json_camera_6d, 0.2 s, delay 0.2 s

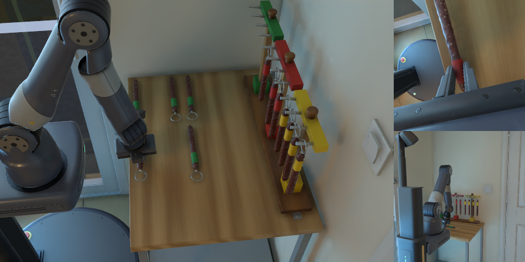R -176 81 1308, -2 39 92, 99 -13 8, 17. Base. Camera 1078, 1 -66 -75
{"arm": {"position": [-0.176, 0.081, 1.308], "rotation": [-0.150, -0.911, 0.383, 0.988, -0.130, 0.078], "gripper": 0.017}, "base": [0.000, 0.000, 0.000]}

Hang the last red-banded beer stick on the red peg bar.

{"arm": {"position": [-0.135, 0.045, 1.290], "rotation": [-0.344, -0.788, 0.511, 0.933, -0.350, 0.088], "gripper": 0.015}, "base": [0.000, 0.000, 0.000]}
